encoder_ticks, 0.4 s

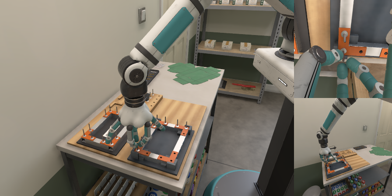R joints -21 51 83 0 46 -87, 639 228 79, 0 0 -100, -31 95 0, 10, tips 0 -13 146, 101 -33 140, 8 10 147, -9 10 147, -92 -30 143. Torso joints 775. Base. Camera 576 779 560, 4 -87 -50, -100 -3 -3
1805,2629,2987,2049,2573,1064,10,0,-13,146,101,-33,140,8,10,147,-9,10,147,-92,-30,143,775,0,0,2048

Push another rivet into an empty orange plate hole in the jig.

1846,2539,3032,2049,2618,1022,12,0,-14,146,111,-36,130,9,11,147,-8,12,147,-112,-36,130,775,0,0,2048
